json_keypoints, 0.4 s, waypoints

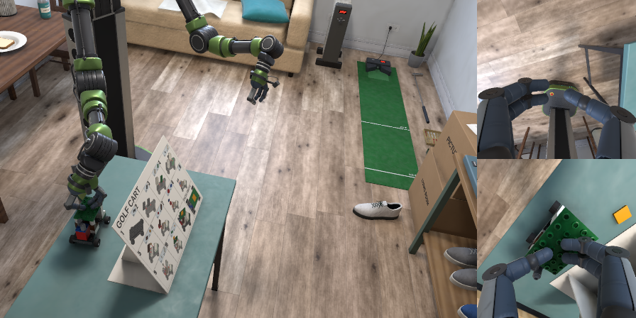R 519 -620 104, 0 -1 -100, 27 96 -1, 11, tips 0 -14 128, 12 14 130, -12 14 130. L 656 153 206, 0 0 -100, 5 -100 0, 20, tips 0 19 129, 12 -18 131, -12 -18 131. Base. Camera 1363 -1161 1142, -38 66 -64, 82 57 10
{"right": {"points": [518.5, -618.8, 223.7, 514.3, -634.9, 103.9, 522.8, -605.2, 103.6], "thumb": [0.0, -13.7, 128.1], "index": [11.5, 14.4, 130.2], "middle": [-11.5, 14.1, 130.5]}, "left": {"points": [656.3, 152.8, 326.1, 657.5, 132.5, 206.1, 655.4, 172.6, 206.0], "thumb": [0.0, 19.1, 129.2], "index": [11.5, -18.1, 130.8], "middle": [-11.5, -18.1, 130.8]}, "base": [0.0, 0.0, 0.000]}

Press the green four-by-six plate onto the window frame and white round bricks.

{"right": {"points": [519.4, -619.9, 219.6, 515.7, -630.1, 99.7, 521.2, -610.9, 99.5], "thumb": [0.0, -4.2, 122.1], "index": [11.5, 6.4, 126.2], "middle": [-11.5, 6.1, 126.5]}, "left": {"points": [657.3, 151.6, 326.0, 658.4, 131.2, 206.0, 656.3, 171.7, 206.0], "thumb": [0.0, 19.3, 129.3], "index": [11.5, -18.4, 131.0], "middle": [-11.5, -18.4, 131.0]}, "base": [0.1, 0.0, 0.000]}
